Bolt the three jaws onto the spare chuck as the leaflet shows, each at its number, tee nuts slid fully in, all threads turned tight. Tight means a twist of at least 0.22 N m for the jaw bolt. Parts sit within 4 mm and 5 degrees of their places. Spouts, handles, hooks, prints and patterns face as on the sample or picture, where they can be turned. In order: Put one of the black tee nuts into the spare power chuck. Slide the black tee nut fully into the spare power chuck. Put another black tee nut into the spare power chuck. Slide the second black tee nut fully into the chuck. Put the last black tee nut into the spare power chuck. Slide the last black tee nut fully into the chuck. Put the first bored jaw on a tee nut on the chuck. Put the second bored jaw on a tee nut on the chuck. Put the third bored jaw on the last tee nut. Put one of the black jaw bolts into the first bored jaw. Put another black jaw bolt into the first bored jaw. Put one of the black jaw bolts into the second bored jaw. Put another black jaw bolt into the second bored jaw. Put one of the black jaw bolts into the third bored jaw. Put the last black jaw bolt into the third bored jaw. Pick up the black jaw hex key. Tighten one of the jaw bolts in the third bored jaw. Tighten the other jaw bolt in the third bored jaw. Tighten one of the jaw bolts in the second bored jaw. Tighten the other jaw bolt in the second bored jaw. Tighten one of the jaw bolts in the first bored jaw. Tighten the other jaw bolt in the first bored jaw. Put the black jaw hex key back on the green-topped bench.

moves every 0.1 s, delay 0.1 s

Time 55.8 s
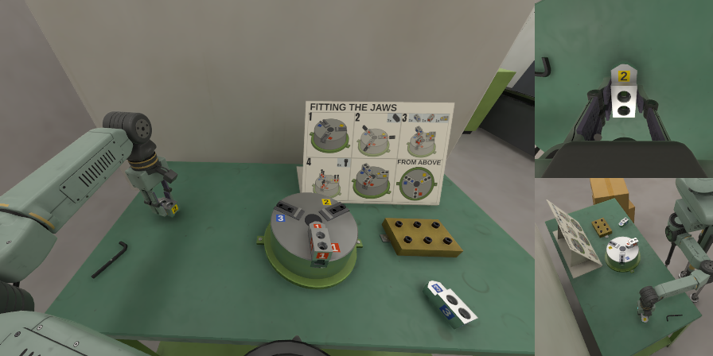C539 R424611350500600501535500594035e418565261

R536462495500493500500
R547465493500490500500
R554468492500489500500
R558473491500488500500
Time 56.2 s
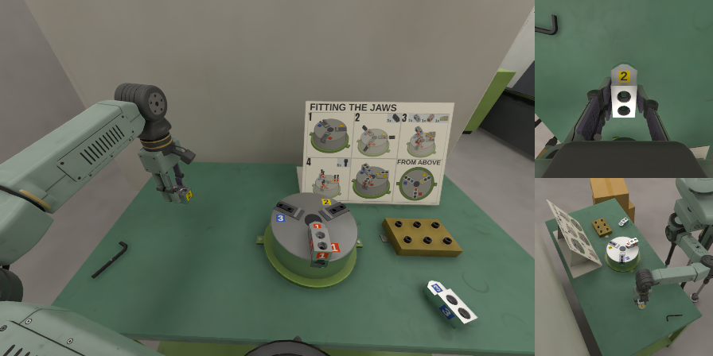C539 R443595348499600501522499598035e422554262

R560477491500488499500
R559482491500489499500
R559486491499489499500e509493518
R560490492500488500500e509499524
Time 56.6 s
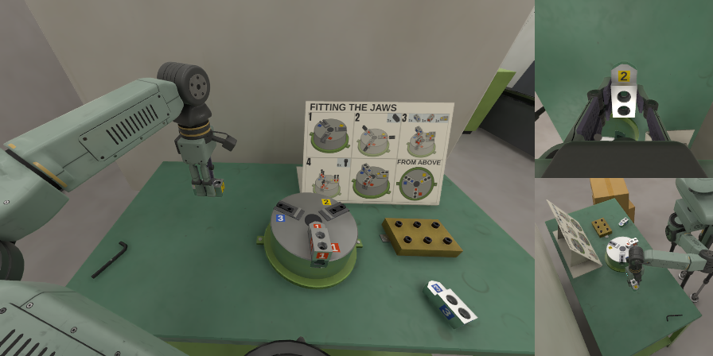C539 R465588344499600501507499600035e425547264

R559493492500488500500e509503528
R559496492500488499500e513497527
R560498491500488499500
R560498491500488499500e521488527
